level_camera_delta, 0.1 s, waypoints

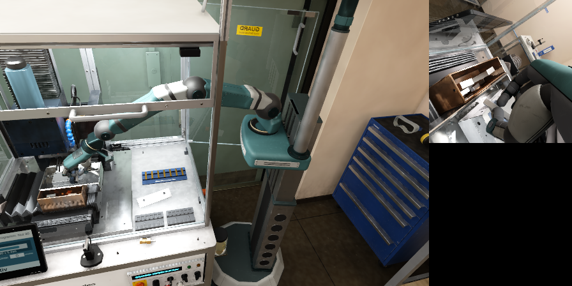R -484 793 759, -19 97 12, -85 -11 -52, 0, tips 18 36 107, 19 55 107, 6 44 65. Base. Camera 1958, 4 62 79, 100 -7 0

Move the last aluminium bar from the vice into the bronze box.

R504490482532461509500t501508495i501494497m500501497 B500500500
